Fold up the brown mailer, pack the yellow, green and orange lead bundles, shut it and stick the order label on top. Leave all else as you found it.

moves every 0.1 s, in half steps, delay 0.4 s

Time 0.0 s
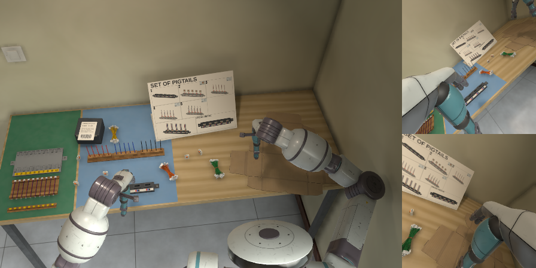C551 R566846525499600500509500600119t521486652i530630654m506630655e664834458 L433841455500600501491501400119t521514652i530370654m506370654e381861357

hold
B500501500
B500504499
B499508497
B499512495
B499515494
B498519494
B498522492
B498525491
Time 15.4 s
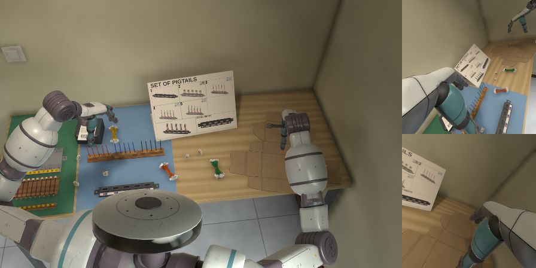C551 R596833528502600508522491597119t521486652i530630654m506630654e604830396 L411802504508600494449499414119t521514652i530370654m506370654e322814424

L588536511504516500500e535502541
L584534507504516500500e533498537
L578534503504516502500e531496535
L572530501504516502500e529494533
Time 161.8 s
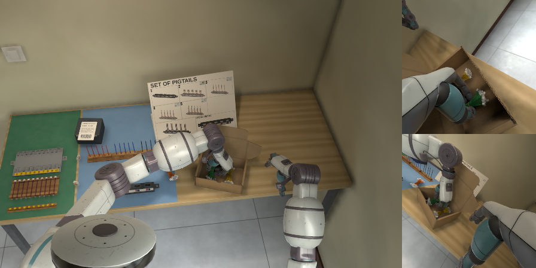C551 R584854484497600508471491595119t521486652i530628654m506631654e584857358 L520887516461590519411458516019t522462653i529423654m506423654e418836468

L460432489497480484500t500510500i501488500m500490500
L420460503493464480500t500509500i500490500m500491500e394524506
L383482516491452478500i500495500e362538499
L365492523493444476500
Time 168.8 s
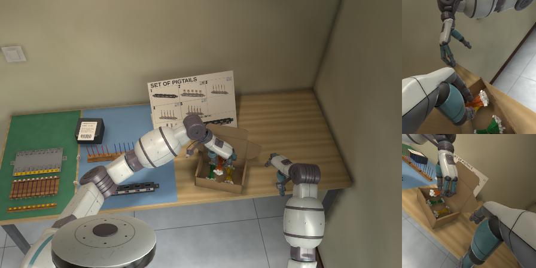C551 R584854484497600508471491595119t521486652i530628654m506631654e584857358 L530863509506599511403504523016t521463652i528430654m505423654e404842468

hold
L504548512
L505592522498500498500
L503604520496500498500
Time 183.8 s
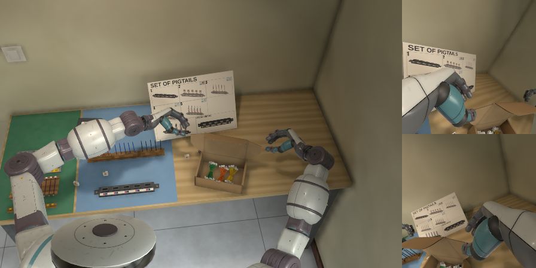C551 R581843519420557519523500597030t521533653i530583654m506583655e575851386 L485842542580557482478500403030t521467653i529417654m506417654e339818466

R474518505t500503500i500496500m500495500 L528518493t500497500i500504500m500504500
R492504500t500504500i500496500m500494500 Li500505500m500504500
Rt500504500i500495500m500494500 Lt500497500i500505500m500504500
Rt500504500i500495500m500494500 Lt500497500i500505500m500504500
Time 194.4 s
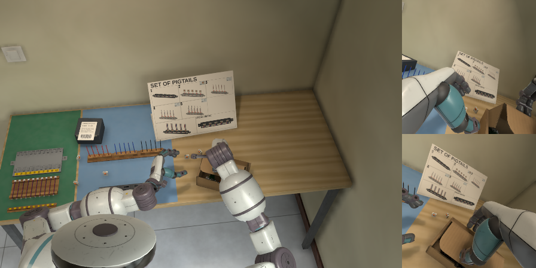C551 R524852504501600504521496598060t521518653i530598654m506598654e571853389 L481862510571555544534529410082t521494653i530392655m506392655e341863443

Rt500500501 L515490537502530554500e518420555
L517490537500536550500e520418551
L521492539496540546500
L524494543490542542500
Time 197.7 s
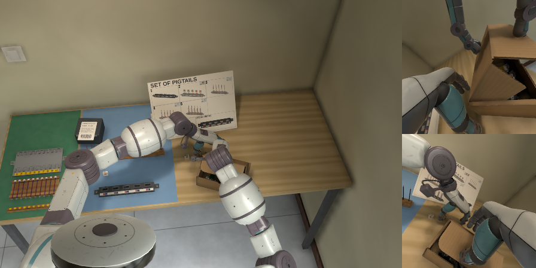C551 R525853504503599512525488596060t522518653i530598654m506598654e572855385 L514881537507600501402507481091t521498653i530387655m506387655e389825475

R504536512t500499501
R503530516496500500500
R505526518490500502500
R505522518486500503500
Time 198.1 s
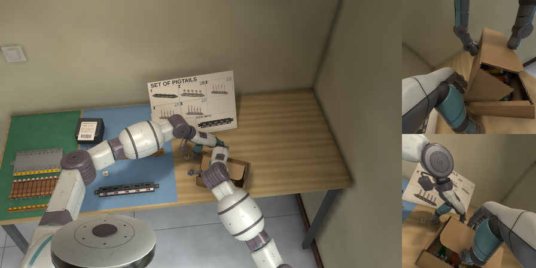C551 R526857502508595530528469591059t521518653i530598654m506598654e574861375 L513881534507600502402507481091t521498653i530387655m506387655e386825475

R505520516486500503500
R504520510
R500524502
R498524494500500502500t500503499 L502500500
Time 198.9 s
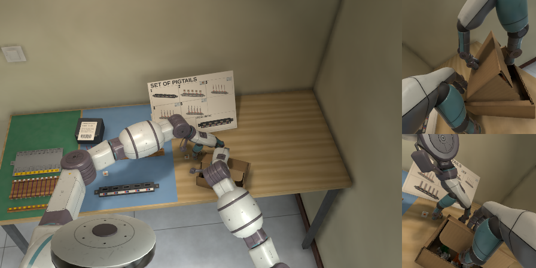C551 R527867507507597523528476593064t521515654i530598654m505599654e571863377 L513881534507600502402507481091t521498653i530387655m506387655e386825475

R499500482466500511500 L500500500
R497502482460500513500t500507500i500496500
R495508484462500511500t500506500i500497500m500494499
R495516486472500507500t500497500i500503500m500498500
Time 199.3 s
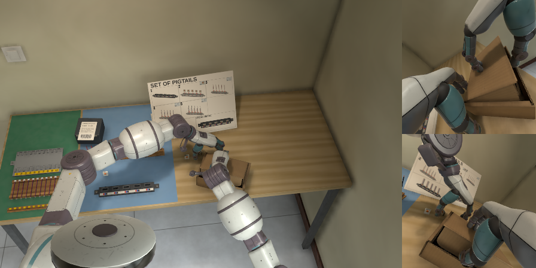C551 R526870504505598519528481594064t521516653i530598654m506603655e572862377 L514881534507600502402507481091t521498653i530387655m506387655e386825475

R496520488482500505500i500504500 L498494502
R498516492490500504500 L483460515
R500500498i500501500 L471426529
R500468498 L471432529e488462512
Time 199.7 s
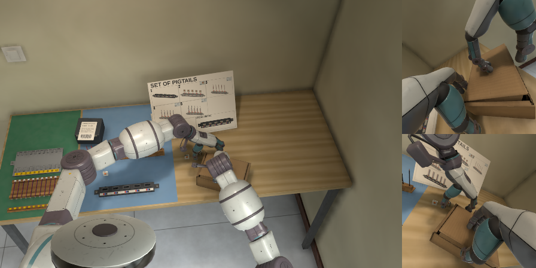C551 R525870499498600495529505596054t521523653i530595654m505598654e571859383 L514881534507600501402507481091t521498653i530387655m506387655e386825475

R500436500 L481460519
R502446502i500499500 L494484508
L500494502
R500498500
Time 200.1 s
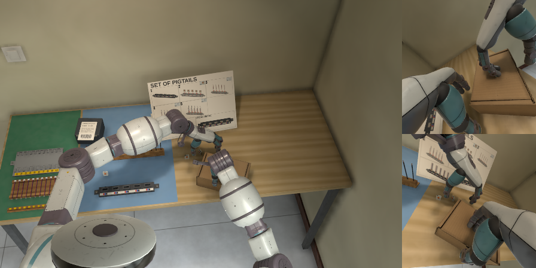C551 R525872497495599488529513595060t521518653i530600654m505598654e570859385 L510873537507600502402507481091t521498653i530387655m506387655e384822476

L500500500
hold
R500500500
hold
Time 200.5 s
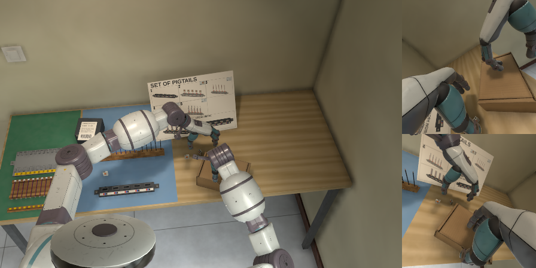C551 R525863497495599487529514595060t521518653i530599654m505598654e570855388 L508867539507600501402507481091t521498653i530387655m506387655e383819477

L498500500
hold
hold
hold
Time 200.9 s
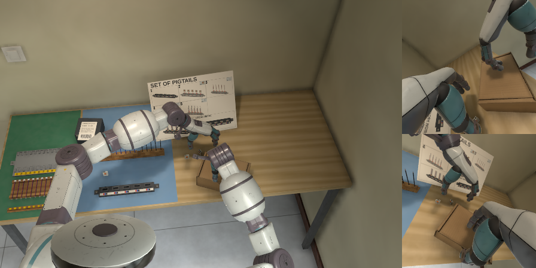C551 R525863497495599487529514595060t521518653i530599654m505598654e570855388 L508867539507600502402507481091t521498653i530387655m506387655e383818477

Li499499500m500501500
Lt500503500i498495500m500517496
Lt500509500i495489500m501543478
Lt500513499i493488498m502550456
Lt500512498i494491497m502537446
hold
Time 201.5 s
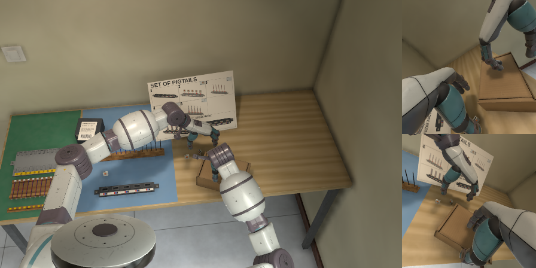C551 R525863497495599487529514595060t521518653i530599654m505598654e570855388 L508867539507600502402507481090t521499653i529385655m506392654e382819477

hold
Lm500501496
hold
hold
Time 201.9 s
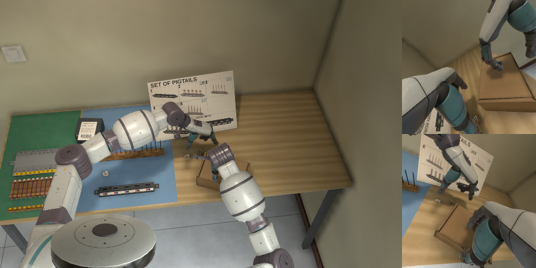C551 R525863497495599487529514595060t521518653i530599654m505598654e570855388 L508867539507600502402507481082t521513652i522376655m508445597e382819477

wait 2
R504500502500496500500 L494494500t500497501i499500500
R526496509502474500500t500504500i500496500m500496500 L458466500502492494500t500490502i499503500
R550492514506450502500t500507500i500493500m500493500 L418436501502482488500t500487502i500507500
R561488516508440504500t500510500i500490500m500490500 L390426500503476484500t500487501i500509500e367482481
R561488516506436506500t500510500i500489500m500489500 L384434498505476482500t500489500i500509500e359484469
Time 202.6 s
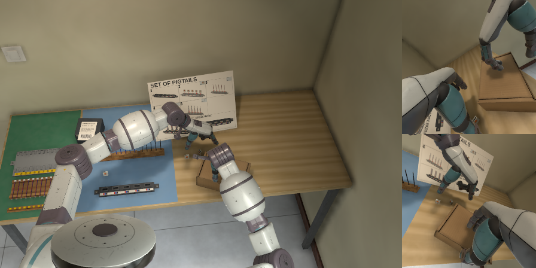C551 R525863497495599487528514595060t521518653i530599654m505598654e570855388 L507867539507600501402507481082t521514652i522376655m508446593e382819477

R563490518506436506500t500509500i500489500m500489500 L378458500505474482500t500491500i500510500e359494457
R565492520506436506500t500508500i500490500m500495500 L372482499505472482500t500491500i500510500e362504445
R565492520506438508500t500507500i500496500m500495500 L368498499507472482500t500491500i500510500e362506433
R565490520504438508500t500502500i500497500 L366502499509472480500t500491500i500510500e369504425
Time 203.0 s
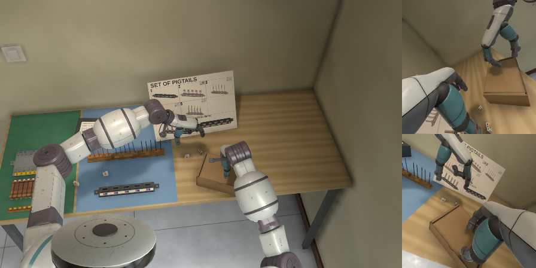C551 R535861500498599489492511599043t521526653i530590654m505589654e576852384 L490854539515599506407516468063t521499654i521385655m508446593e363816475

R563490520504438506500t500502500 L368504497509472482500t500492500i500510500e377500419
R561490520502438506500t500501500 L368504497509472482500t500491500i501510500
R563490520502438506500t501508499i500494499m500497499 L370502499511472484500t500491500i501511500
R563492520500438506500t500501500i500499500m500499500 L370504499513472484500t500491500i501511500
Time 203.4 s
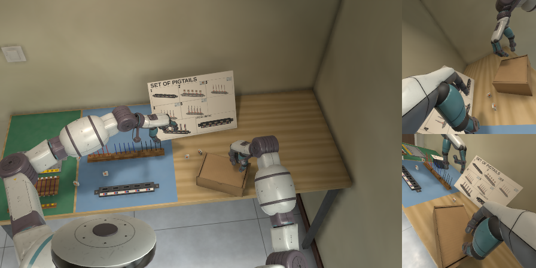C551 R550859505498600492442505581023t522536653i530580655m505580655e580844386 L459850539527595517420532449043t521486654i521400655m508446593e326816459

R551494516498448504500t500503500i500498500m500499500 L372504497513472484500t500490500i500506500
R536494511498462502500t499498501i500503501m500501501 L374506497513474486500t500500499
R520496507500480500500m500501500 L388504498512476488500t500495499i501508499m500500498e437472424
L402502498512478490500t500498500i500502500m500499500e448460436
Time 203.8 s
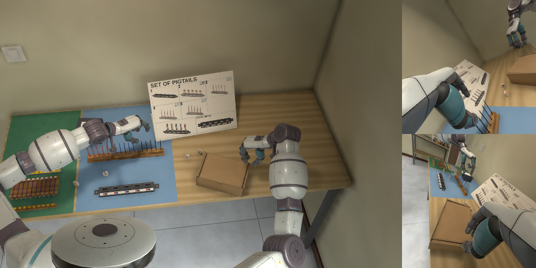C551 R564857509495600493411499546016t522540652i530575654m505577654e575833400 L432850540534589531437546437025t521475654i522413655m508446593e303815440

R504500500498498496500 L410502499512478492500t500496500e456460442
R502500500 L412506499512480492500t500499500i500499500m500500501e464468447
L414506499512480492500t500497500i500499500
L412506499512480492500t500498500
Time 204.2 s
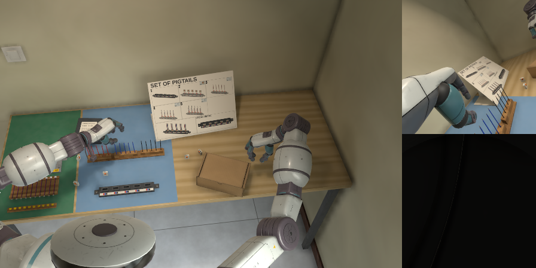C551 R569856511494600492404497529020t521538653i530578655m505578654e572826407 L407850539535582545454557432017t521470653i523420655m508446592e289809424

L412512499512480492500
L410518499512480494500
L412534501516480495500
L418560507520480495500
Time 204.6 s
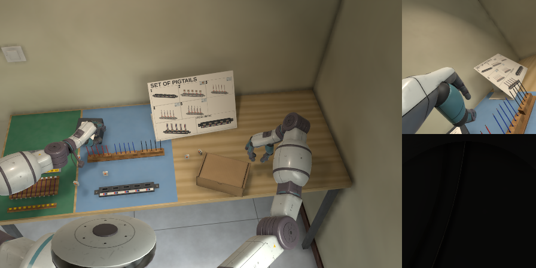C551 R569856511496600492404498529020t521538653i530578655m505578654e571826408 L388851539532576557467565431015t522467653i523418655m508446593e282802412

L436584512522484495500
L467596517524490495500
L495594520522496499500
L506564512514498501500
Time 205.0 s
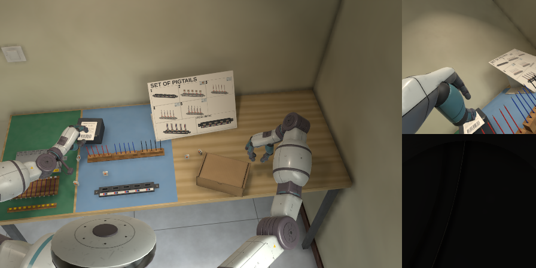C551 R569856510496600492404498529020t521538653i530578655m505578654e571825408 L371856540526569568478572435015t522467653i523417655m508446593e279797408

L504524504
hold
hold
hold
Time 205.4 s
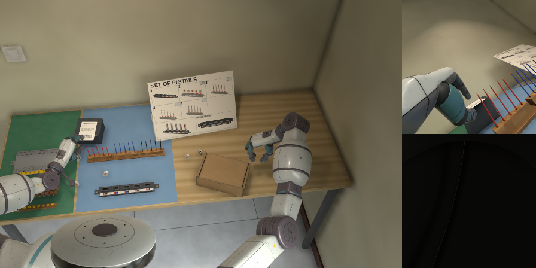C551 R569856511496600491404499529020t521538653i530578655m505578654e571826408 L365876544524556579484583446015t522467653i523417655m508446593e283813410

hold
hold
R500502500 L500500502
hold
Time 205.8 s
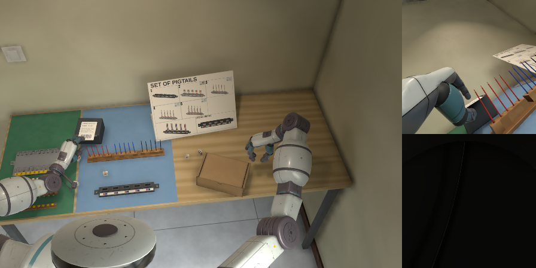C551 R569856510496600492404499529020t521538653i530578655m505578654e571825408 L365875544523556580484583447015t522467653i523417655m508446593e283814410

hold
hold
L507502522
L514502545
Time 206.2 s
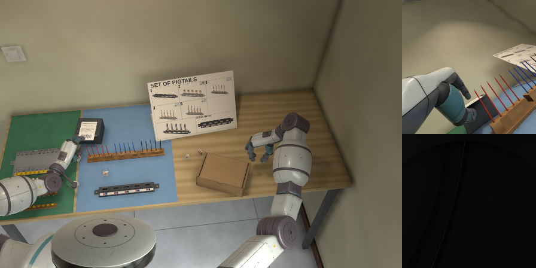C551 R569856511496600492404499529020t521538653i530578655m505578654e571826408 L365876544523556580484583446015t522467653i523417655m508446593e283814411

R500500502 L516502553
L514502547
L509498528
hold
L498498500
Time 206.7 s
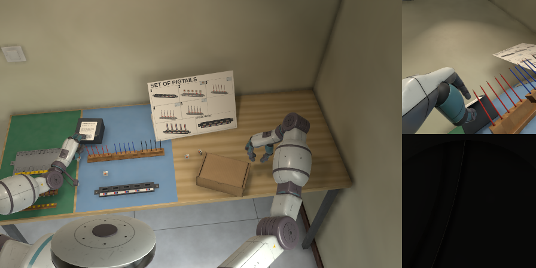C551 R569856510496600492404499529020t521538653i530578655m505578654e571826408 L366876549524556580484583447015t522467653i523417655m508446593e285818412

hold
hold
hold
Lt500497500i500504500
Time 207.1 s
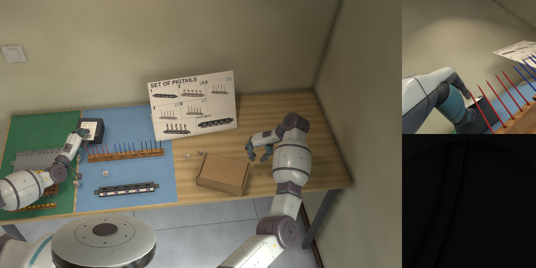C551 R569856511496600491404499529020t521538653i530578655m505578654e571825408 L368876556523556579484583446015t522467653i523417655m508446593e288823415

Lt500495500i501505500
Li501506500
Lt500496500i501506500
Lt500496500i500505500
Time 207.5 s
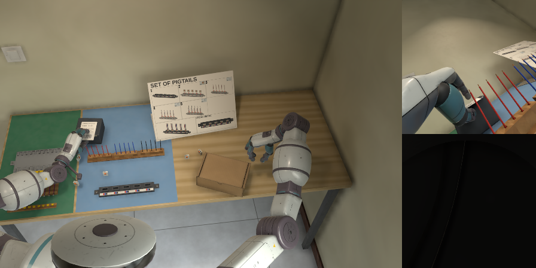C551 R569856511496600492404499529020t521538653i530578655m505578654e571825408 L368876556523556580484583446014t522467653i523418655m508446593e288823415

Lt499496500i500505500
Lt499496500i500505500
Lt500496500i501506500
Lt500495500i501506500
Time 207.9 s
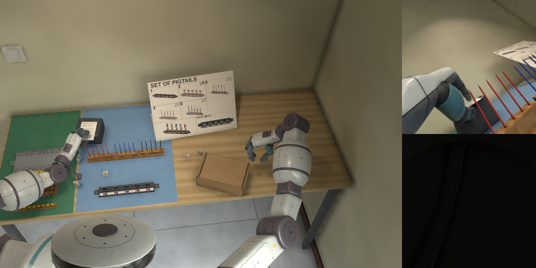C551 R569856511496600492404499529020t521538653i530578655m505578654e571825408 L368876555523556580484583446005t522461653i524425655m508446593e288823415

Lt500495500i500505500
Lt500499500i500502500
Lt501490496i502513495m500500498
Lt503479491i505524489m500501496
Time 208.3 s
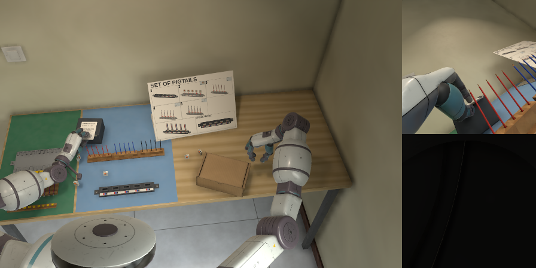C551 R569856511496600492404499529020t521538653i530578655m505578654e571825408 L368876555523556580484583446000t521456653i524431655m508446593e288823415

Lt504471487i506532484
Lm500500496
Lt503475489m500500496
Lm500500496
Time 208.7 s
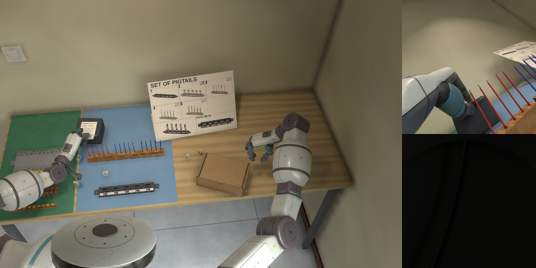C551 R569856511496600492404499529020t521538653i530578655m505578654e571825408 L368875555523556580484583447000t521453653i525433655m508446592e288823415

Lm500500496
Lt503476490m501500496
L502498496m501500496
L502482496
